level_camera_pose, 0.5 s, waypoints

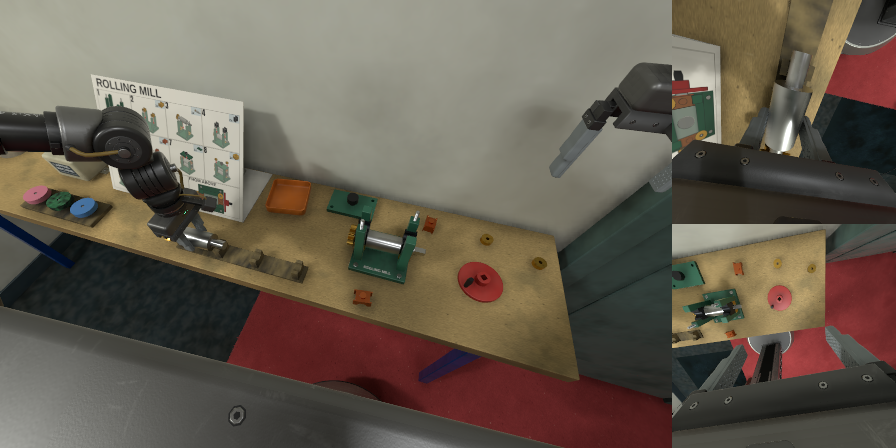R 349 255 263, 0 100 0, 98 0 -21, 110. L -341 579 376, 0 100 0, -29 0 -96, 43. Base. Head 12 54. Camera 1482, 0 81 58, 100 0 0
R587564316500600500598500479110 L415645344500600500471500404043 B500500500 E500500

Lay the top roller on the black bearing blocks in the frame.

R587564315500600500598500479110 L425623343500600500471500404033
